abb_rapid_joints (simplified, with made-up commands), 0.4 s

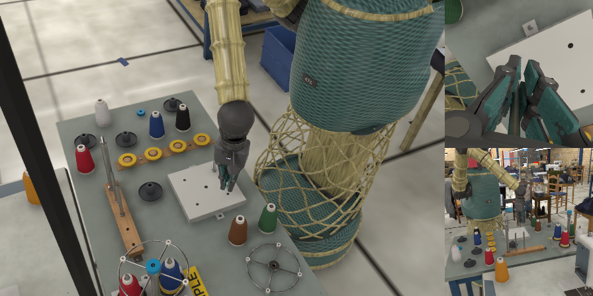R joints 136 -1 42 106 -41 -45 29, 631 123 100, 0 -1 -100, 58 -82 1, 8. Torso joints 532. Base. Camera 1147 662 980, -47 -52 -71, -78 62 6
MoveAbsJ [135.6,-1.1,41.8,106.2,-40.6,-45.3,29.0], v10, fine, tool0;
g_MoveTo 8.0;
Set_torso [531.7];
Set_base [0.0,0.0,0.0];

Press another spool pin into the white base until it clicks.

MoveAbsJ [134.3,-2.4,40.3,106.5,-41.1,-42.8,29.9], v80, fine, tool0;
g_MoveTo 0.2;
Set_base [0.1,0.0,0.0];
